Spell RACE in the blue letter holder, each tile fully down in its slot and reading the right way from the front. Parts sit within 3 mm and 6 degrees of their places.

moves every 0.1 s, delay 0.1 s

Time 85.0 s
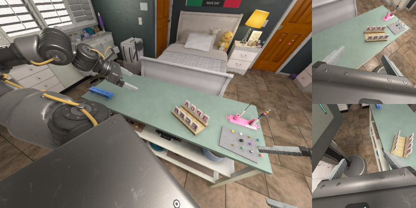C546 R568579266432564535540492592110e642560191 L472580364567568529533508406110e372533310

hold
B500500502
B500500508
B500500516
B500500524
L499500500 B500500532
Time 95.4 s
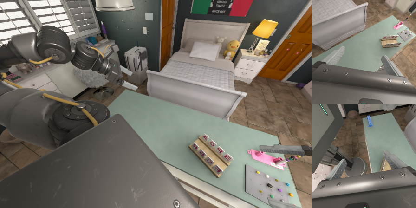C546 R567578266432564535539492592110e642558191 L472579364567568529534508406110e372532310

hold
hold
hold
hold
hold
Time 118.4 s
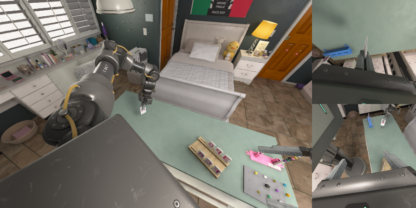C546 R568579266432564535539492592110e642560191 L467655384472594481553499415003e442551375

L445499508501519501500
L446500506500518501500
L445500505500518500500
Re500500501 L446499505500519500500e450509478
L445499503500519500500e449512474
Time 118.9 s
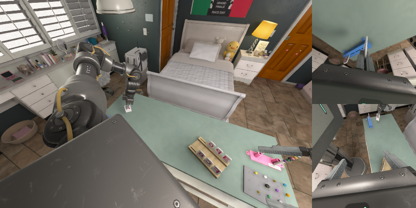C546 R567579266432564535539492592110e642560191 L437654387467594493521500402003e417553366

L444500502500519501500
L445500501501519501500
Re501500500 L447501501501519500500e458505466
L448506500500518500500e464498469
L451515500500518501500e473495475
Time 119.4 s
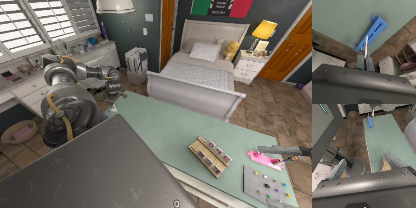C546 R568580266432564535539492592110e643560191 L408656388467594505485500401003e394557349

L460525500501518500500e483497482
L476532500501515500500e498497498
L490536500500511500500e511500512
L499530500500506500500e514503515
L502519500
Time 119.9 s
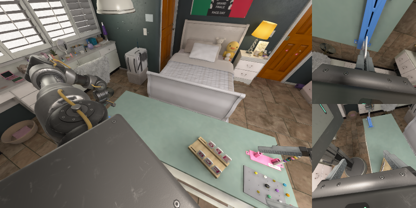C546 R568579266432564535540492592110e643560191 L393672388468594514460500409003e394556349

L502508499500501499500
hold
L499499499500500500500
hold
L501501500
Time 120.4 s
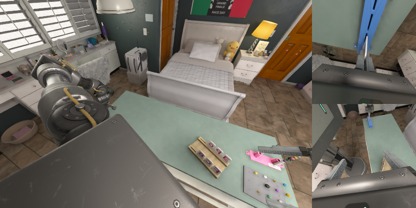C546 R568579266432564535539492592110e643560191 L393674388469594514459500409003e395557350

L501504500
L500507500
L500507500
L500507500
L500507500
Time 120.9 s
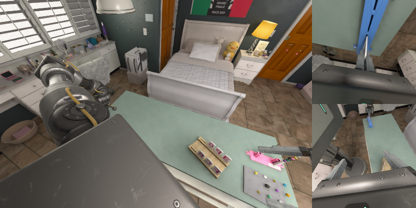C546 R568579266432564535539492592110e642560191 L393677388469594514459500409003e397558352

L500506500
hold
L500501499
hold
hold
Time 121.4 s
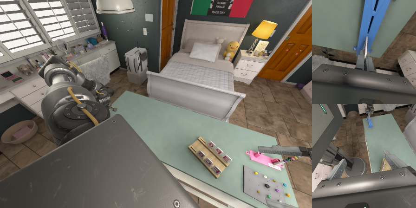C546 R568579266432564535539492592110e642560191 L393679388469594514459500409003e398559353

L500505500
L500509500
L500508500
L500505500500500501527
L500503500
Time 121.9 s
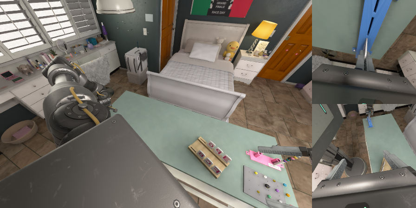C546 R568579266432564535540492592110e642560191 L393682388469594514459500409003e401561355

hold
hold
hold
hold
L500494499
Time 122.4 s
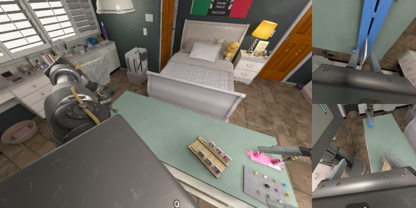C546 R568579266432564535539492592110e642560191 L393682388468594514459500409030e401561355

L500486499
L501474500
L505466499500499500500
L517467497500495500500
L532475495500490500500
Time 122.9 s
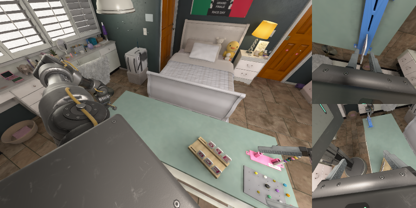C546 R568579266432564535539492592110e643560191 L395671388468594514460500408030e393556349

L544485494499485500500
L550494493499482500500
L551499491500481500500
L551501489500481500500
L550501488500481500500
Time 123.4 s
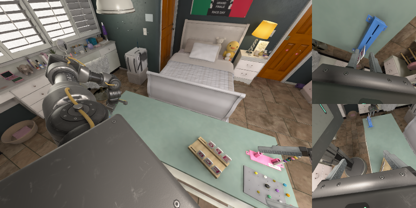C546 R567579266432564535540492592110e642560191 L419665384466594504489500401030e406559359

L550501487500481500500
L550501486500481500500
L551501486499481499500
L550501485499480499500e536505515
L549501484500480500500e540501515
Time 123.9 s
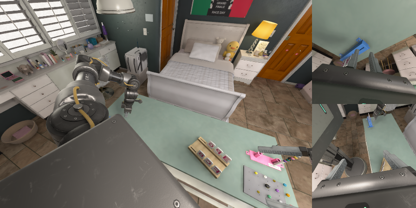C546 R567579266432564535540492592110e642560191 L446666377468594492524500403030e426564369

L549500483500481500500e542497514
L549500482500481500500e540498511
L549500481500481500500e537501508
L549501481500481499500e535500506
L548501480500481499500e536501505
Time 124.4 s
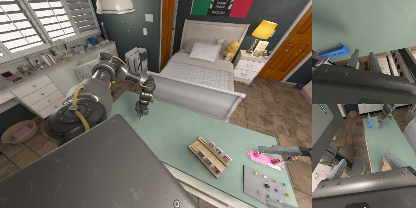C546 R567580266432564535539492592110e642560191 L473666367472594481557500418030e447564375

L548501479500481500500
L547501478500481500500
L548501478500481499500
L546501477500481499500
L546501476500481499500
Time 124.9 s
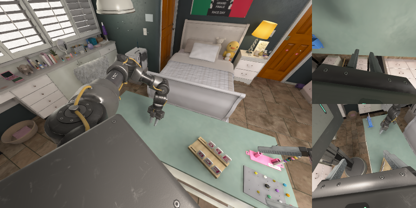C546 R567580266432564535539492592110e642560191 L499667356481594473582500443030e464568375

L546501475500481500500
L546501475500481500500e528506496
L545500474500481499500e527507495
L544500474500481500500
L544500473500481500500
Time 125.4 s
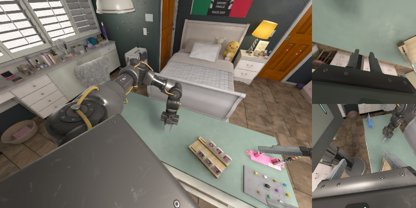C546 R567579266432564535539492592110e642560191 L524667342492594468597500476030e479573372

L544501472500481499500
L543501471500481499500
L543501471500481500500
L543501471501481500500
L542500470501481500500
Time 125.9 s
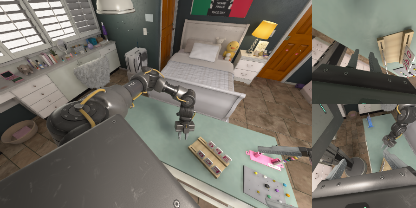C546 R568580266432564535539492592110e642560191 L548668327503595468599500511030e494580366

L541500469500481500500
L541501469500481499500
L541501468500481499500
L539502468500482500500
L536504470500484500500
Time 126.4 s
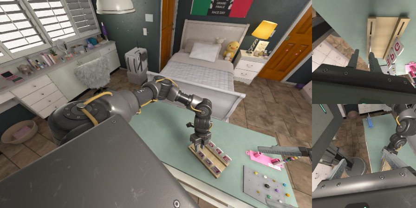C546 R568580266432564535539492592110e642560191 L571668310514595471589500545030e511586355

L531506474501487500500
L520507482501493499500
L511507489500497499500
L503505496
hold
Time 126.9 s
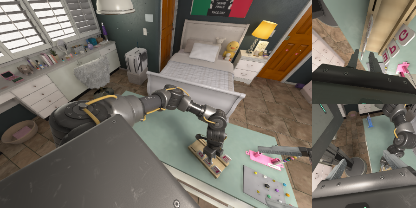C546 R567580266432564535539492592110e642560191 L583672299519595474581500559030e519590347

hold
hold
L500506500
L500512500
L500519500
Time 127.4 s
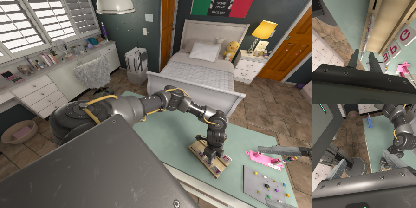C546 R567580266432564535539492592110e642560191 L583674300519595474581500559030e518592346

L500522501
L500521500
L500515500500500500470
L500510500
L499505500
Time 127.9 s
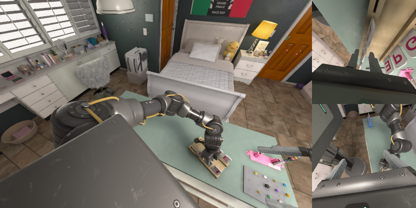C546 R568580266432564535540492592110e642560191 L583684300519595474581500559030e518597343

L500502500
L500500500
hold
hold
L500494500
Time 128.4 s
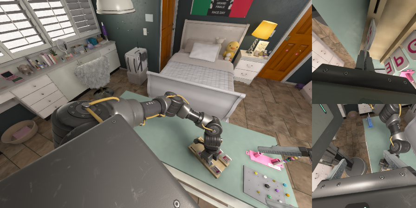C546 R567580266432564535539492592110e642560191 L583685300519595474581500559003e518597343

L500485500
L500472500500502500500
L498461500500505500500e504475512
L495453504500510500500
L488453509500516501500
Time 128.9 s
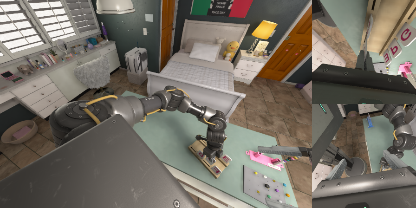C546 R567580266432564535539492592110e642560191 L582668300518595473585499553003e519587348

L476464519500519501500
L466476530500520500500
L459487536499520500500
L456495537500520501500
L454499536500520501500
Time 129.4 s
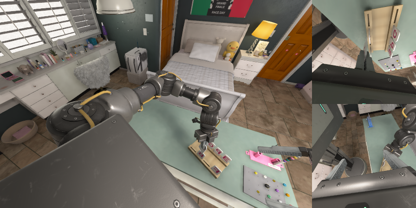C546 R568580266432564535540492592110e643560191 L564656315506595469598500519003e506576361

L455499534500519501500e468481521
L454500533500519500500e469475520
L454499533500520500500
L453499533500520501500
L452499532500519501500
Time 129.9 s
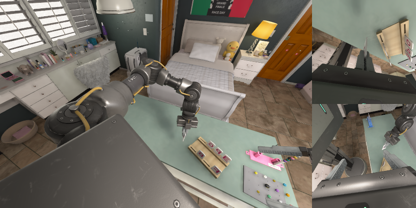C546 R568579266432564535540492592110e642560191 L539655334495595469598500482003e488567371

L451500531500519500500e470484511
L451500530500520500500e471480509
L451499528500520500500e470484507
L451499527500519501500e470488505
L449500526501519501500
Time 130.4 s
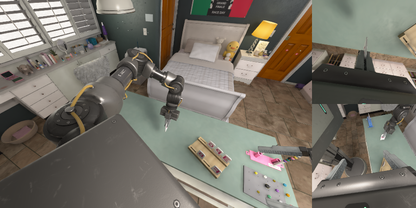C546 R568579266432564535539492592110e642560191 L512655350484595472585500448003e471559376

L449500526501520500500
L448500525500520500500
L448499523500520501500
L448499522500519501500
L447499521500519500500
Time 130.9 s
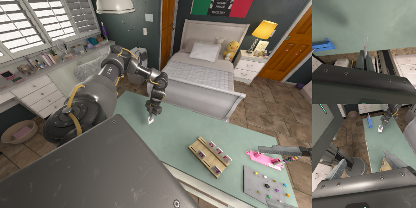C546 R568579266432564535539492592110e642560191 L484655363475595480561500421003e452556376

L446499520500520500500e460494495
L446499519501520500500e459494492
L447499518501520500500e458496490
L446500516500520501500e457502486
L445500515500520501500
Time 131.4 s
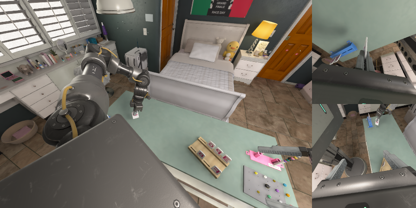C546 R568580266432564535539492592110e642560191 L454655373469595491528500404003e428554371

L445499514500519500500
L445499513500519500500
L446500512501520500500
L447502510501520500500
L447505509500520501500
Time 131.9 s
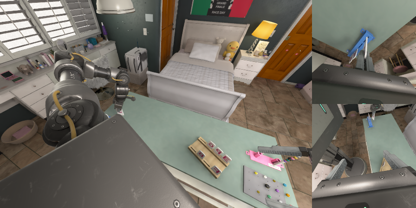C546 R568580266432564535539492592110e643560191 L422656380469595504488500401003e402557356

L449513508500520501500e466501471
L457523506501519500500e478498479
L472533504501516500500e494497494
L489537503500512500500e508500510
L499531502500508500500e515503515
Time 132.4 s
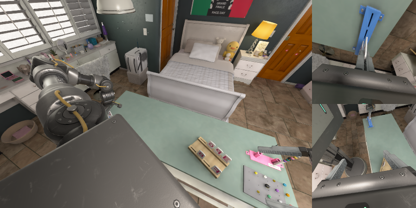C546 R568579266432564535540492592110e643560191 L406669383470595512462500408003e395557350

L502521500
L502509500
L500502499
hold
hold
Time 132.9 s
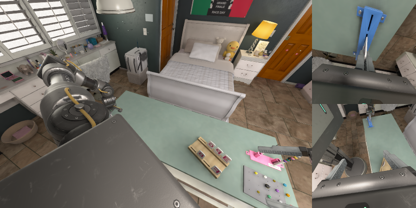C546 R568579266432564535539492592110e643560191 L406674383471595513459500409003e397558352

hold
hold
L501500500
L501499500
hold
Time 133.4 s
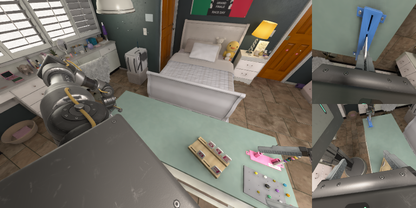C546 R568579266432564535539492592110e642560191 L406674382471595513459500409003e397558352

hold
hold
L501504500
L501508500
L500508500
L499507500
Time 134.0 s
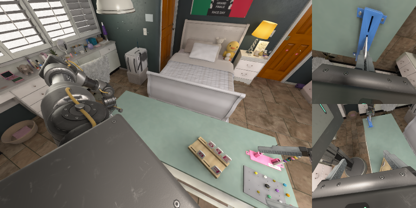C546 R568579266432564535539492592110e642560191 L406676383471595513459500409003e399559354

L500506500
L500506500
hold
hold
hold
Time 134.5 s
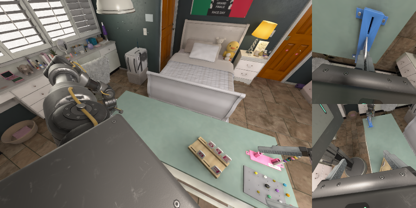C546 R568579266432564535539492592110e642560191 L406679383471595513459500409003e401560355

hold
hold
hold
L500500499
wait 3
L500504500
L500509500
L500509500
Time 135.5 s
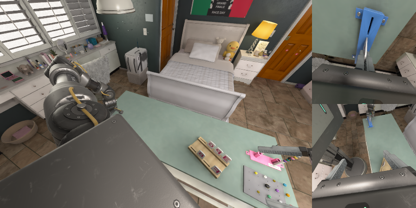C546 R568579266432564535539492592110e643560191 L406681383471595513459500409003e402561356

L500505500500500500527
L500502500
hold
hold
hold
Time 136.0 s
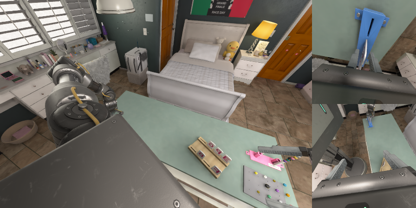C546 R568579266432564535539492592110e642560191 L406683383471595513459500409030e403561357

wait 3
L500494500
L500486500
L501475499
L504467499
L518468498499501499500
